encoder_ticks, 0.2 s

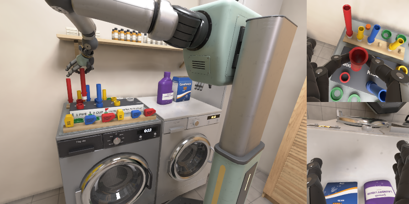R joints -25 111 19 142 -71 6 61, 325 -350 211, 0 0 -100, 0 100 0, 126, tips 0 -75 145, 23 74 147, 0 74 147, -23 74 147. L joints 115 66 -121 102 -45 -20 -145, 687 418 289, 70 6 -71, 9 -100 0, 20, tips 0 20 144, 23 -78 145, 0 -18 146, -23 -83 143. Torso joints 839. Base. Camera -304 613 409, 75 -58 -30, -59 -80 6
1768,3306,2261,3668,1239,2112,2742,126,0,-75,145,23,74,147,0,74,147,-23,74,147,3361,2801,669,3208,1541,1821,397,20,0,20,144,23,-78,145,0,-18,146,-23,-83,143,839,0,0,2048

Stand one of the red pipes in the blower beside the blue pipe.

1768,3306,2261,3667,1240,2111,2742,126,0,-75,145,23,74,147,0,74,147,-23,74,147,3366,2824,669,3223,1537,1820,386,5,0,-8,130,23,-77,145,0,24,120,-23,-79,144,839,0,0,2048
